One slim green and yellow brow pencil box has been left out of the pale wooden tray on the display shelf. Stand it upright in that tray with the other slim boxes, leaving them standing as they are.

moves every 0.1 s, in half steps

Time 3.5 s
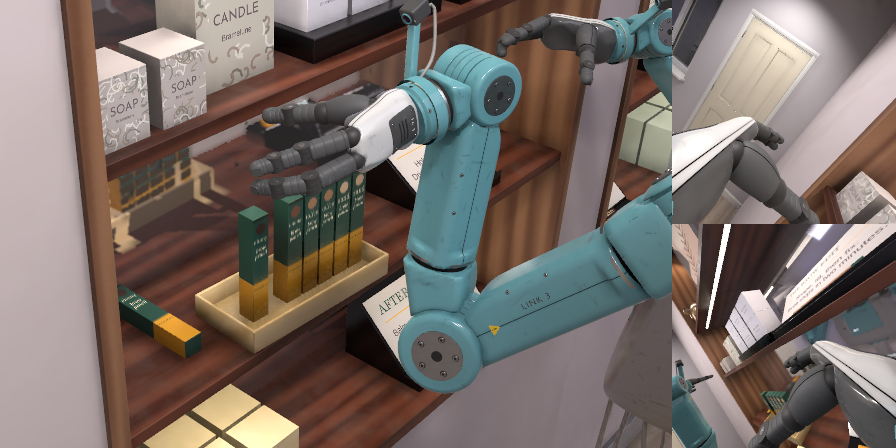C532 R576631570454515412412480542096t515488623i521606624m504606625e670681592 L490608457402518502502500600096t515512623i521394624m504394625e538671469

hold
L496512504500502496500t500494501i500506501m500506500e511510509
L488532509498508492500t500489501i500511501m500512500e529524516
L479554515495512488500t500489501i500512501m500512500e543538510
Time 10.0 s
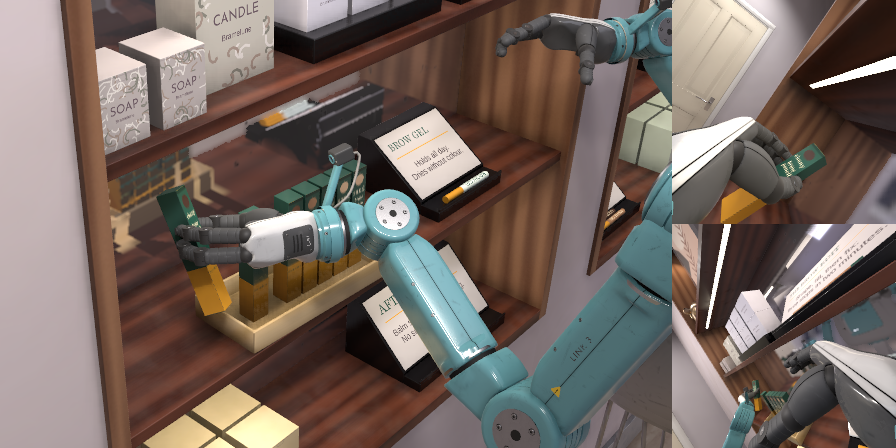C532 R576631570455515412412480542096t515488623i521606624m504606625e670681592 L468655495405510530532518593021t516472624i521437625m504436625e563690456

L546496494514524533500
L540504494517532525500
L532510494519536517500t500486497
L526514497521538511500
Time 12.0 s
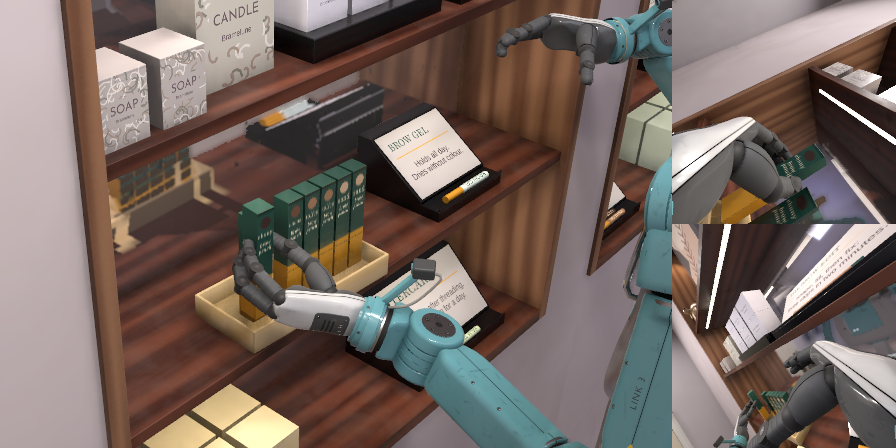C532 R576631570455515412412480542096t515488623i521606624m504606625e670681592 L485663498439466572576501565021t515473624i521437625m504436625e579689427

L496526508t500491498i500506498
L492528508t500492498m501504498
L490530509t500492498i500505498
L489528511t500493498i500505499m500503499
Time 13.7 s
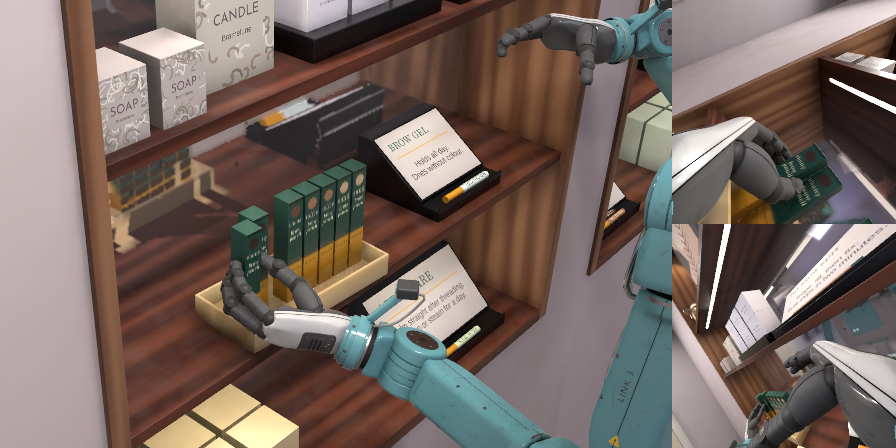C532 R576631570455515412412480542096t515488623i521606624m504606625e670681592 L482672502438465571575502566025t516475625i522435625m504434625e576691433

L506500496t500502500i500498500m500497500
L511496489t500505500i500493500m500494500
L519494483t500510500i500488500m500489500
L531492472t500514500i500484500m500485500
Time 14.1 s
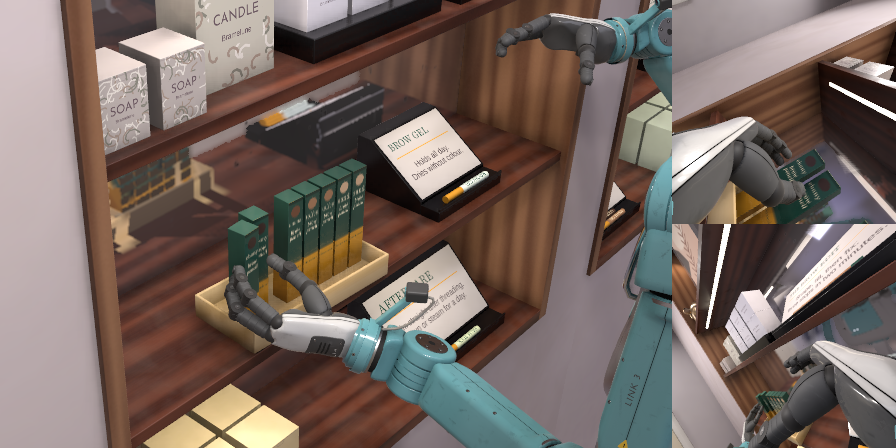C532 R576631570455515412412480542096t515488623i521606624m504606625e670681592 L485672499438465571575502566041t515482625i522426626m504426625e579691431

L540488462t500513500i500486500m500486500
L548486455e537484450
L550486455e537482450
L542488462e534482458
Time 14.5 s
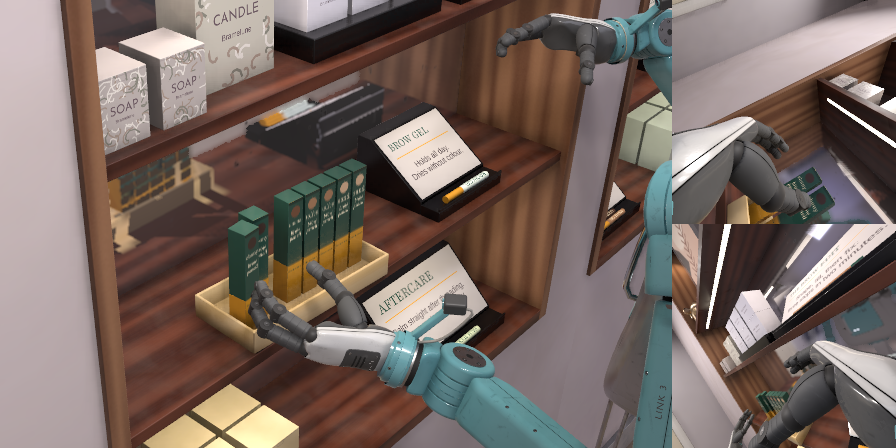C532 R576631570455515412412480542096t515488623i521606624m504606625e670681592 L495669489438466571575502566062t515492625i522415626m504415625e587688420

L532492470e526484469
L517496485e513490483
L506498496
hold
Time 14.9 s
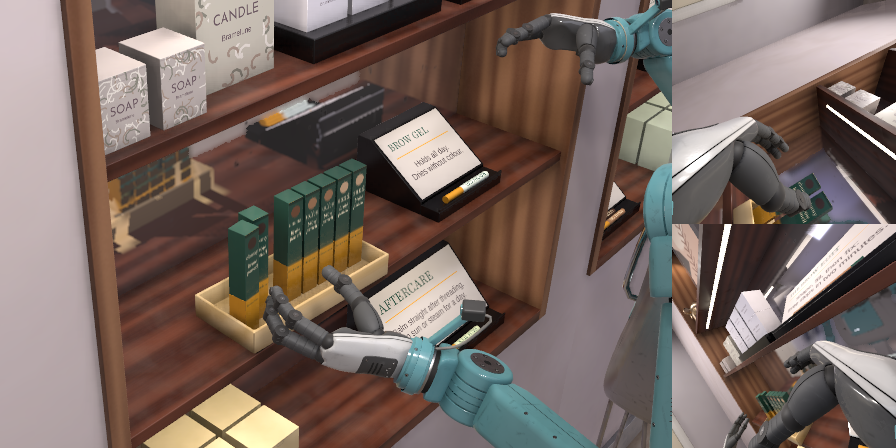C532 R576631570455515412412480542096t515488623i521606624m504606625e669681592 L498668486438465571575502566063t515493625i522415626m504415625e591685416

hold
hold
hold
hold
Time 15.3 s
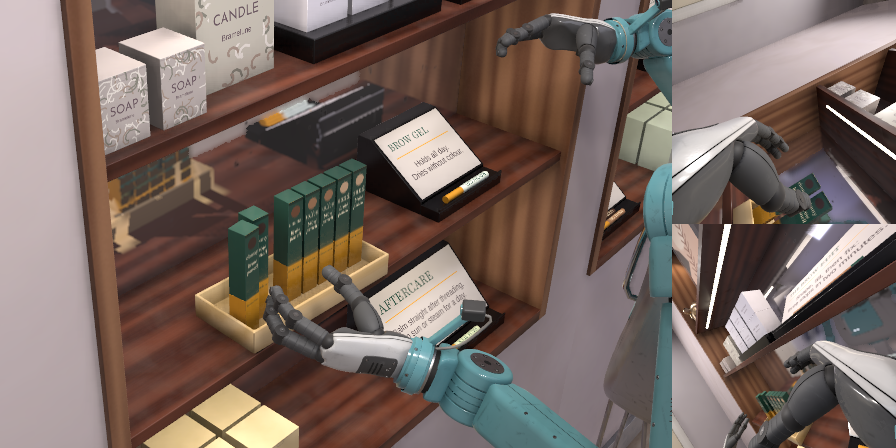C532 R576631570455515412412480542096t515488623i521606624m504606625e670681592 L498668487438465571575502566063t515493625i522415626m504415625e591685416

hold
hold
hold
hold
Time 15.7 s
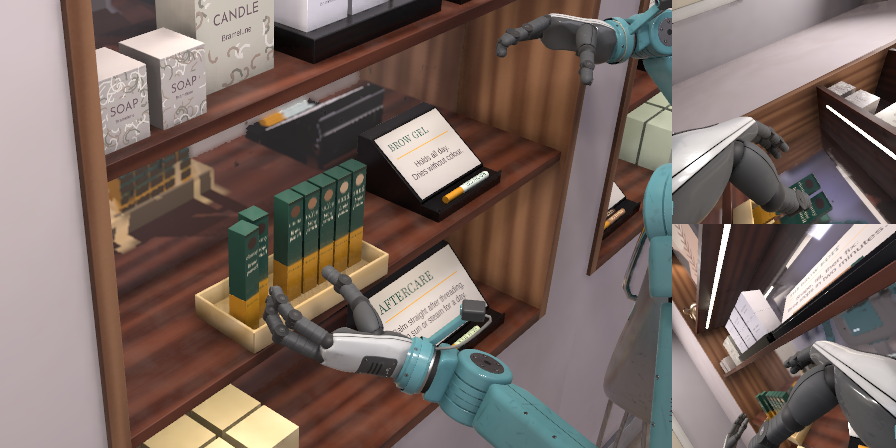C532 R576631570455515412412480542096t515488623i521606624m504606625e670681592 L498668487438465571575502566063t515493625i522415626m504415625e591685416

done
